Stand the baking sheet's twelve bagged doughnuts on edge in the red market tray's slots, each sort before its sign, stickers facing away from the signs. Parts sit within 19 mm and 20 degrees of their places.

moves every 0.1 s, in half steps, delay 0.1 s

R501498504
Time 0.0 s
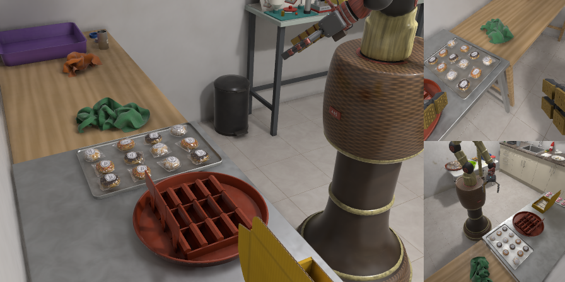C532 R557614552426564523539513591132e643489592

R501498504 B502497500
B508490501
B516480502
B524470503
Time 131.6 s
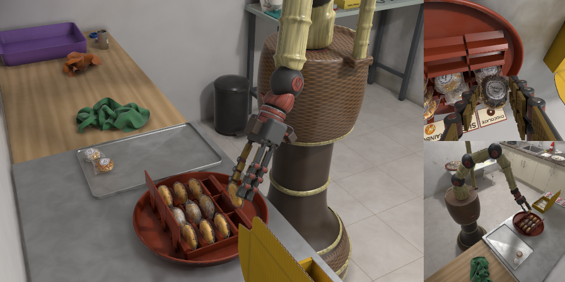C532 R518664456458574448554474420046e563520544

R501532498504490507500
R501532502
R503524503
R503516503
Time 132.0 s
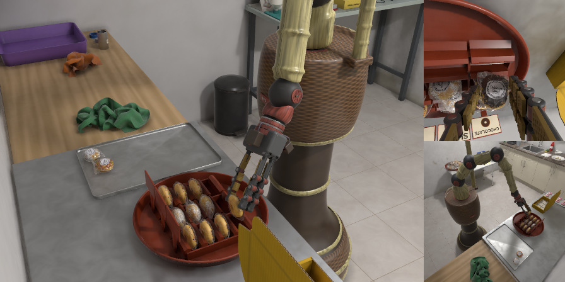C532 R518671454459575448560479423046e561526540

R501506504
R501504504
R501508504499498498500
R501518504501498496500
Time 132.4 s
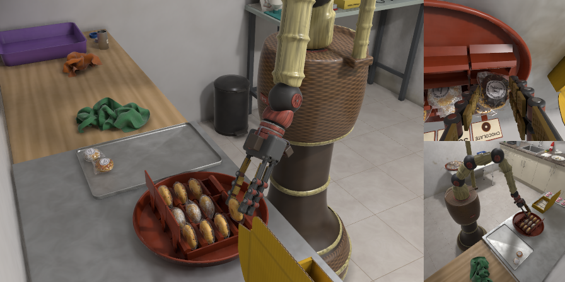C532 R518673454459574447560479423046e561528539

R501518504503498495500
R501510504505498495521
R503502503503498495500
hold
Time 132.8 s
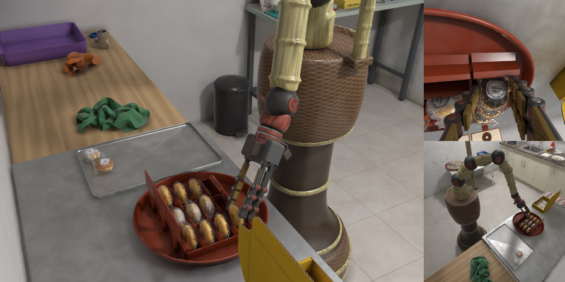C532 R518677455462577449561479423046e560531538

R502496506
hold
hold
hold
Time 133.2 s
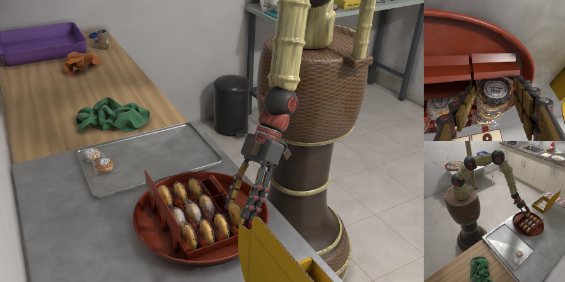C532 R518677455463577449561478424062e559531538

hold
hold
hold
hold
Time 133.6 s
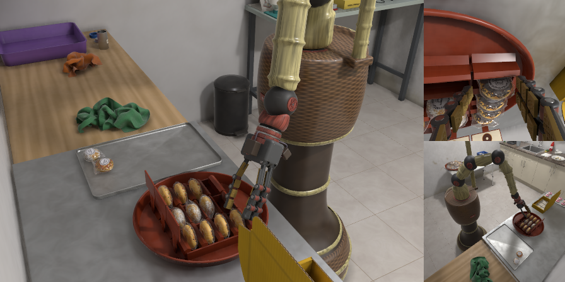C532 R518677455463577449561478424067e559531538

hold
R505486503
R507474504
R512456507
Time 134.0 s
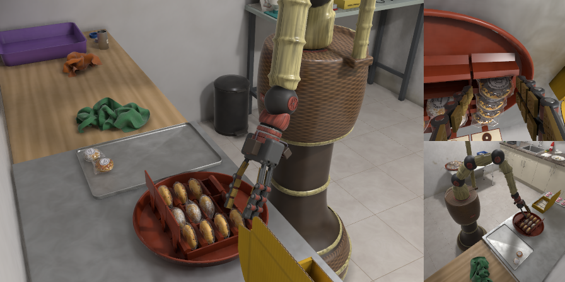C532 R519675455463577448561478424067e560529539

R513448511498502501500
R508452514495508497500
R498468517494514491506
R484482525488528485500
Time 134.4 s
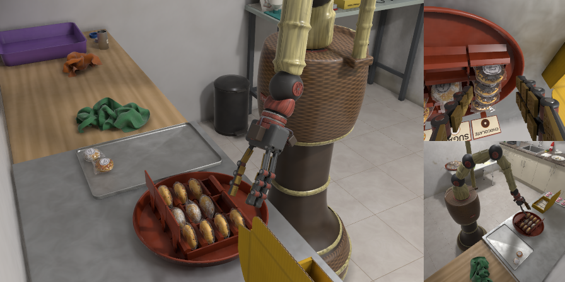C532 R520667457462577448558475422067e562523542

R470490535482540480500
R454494552477550475500
R440496563474556472500
R425496578471560470500
